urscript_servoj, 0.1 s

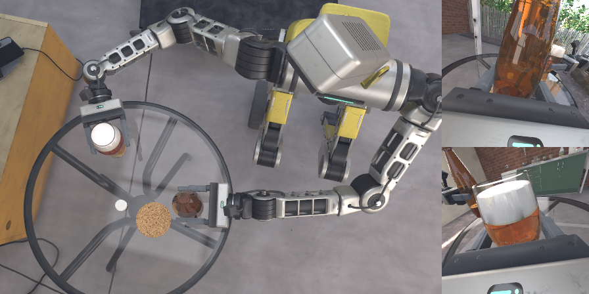R joints 141 135 -119 86 -44 69 -79, 321 -559 817, 90 43 -9, 44 -90 0, 81. L joints 60 -12 -71 70 -104 18 -23, 435 -330 854, 17 -98 -9, -99 -17 -1, 68. Torso joints 216. Camera 527 -203 2178, -19 -4 -98, -21 98 0
servoj([2.4687, 2.3643, -2.0756, 1.5074, -0.7594, 1.2094, -1.3866]) # right
rq_move(66) # right
servoj([1.0461, -0.2078, -1.2371, 1.2241, -1.8126, 0.3100, -0.4092]) # left
rq_move(97) # left
set_torso([0.216])

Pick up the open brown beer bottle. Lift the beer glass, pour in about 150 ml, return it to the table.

servoj([2.4700, 2.3651, -2.0810, 1.5034, -0.7587, 1.2098, -1.3937]) # right
rq_move(81) # right
servoj([1.0458, -0.2063, -1.2367, 1.2273, -1.8148, 0.3097, -0.4067]) # left
rq_move(109) # left
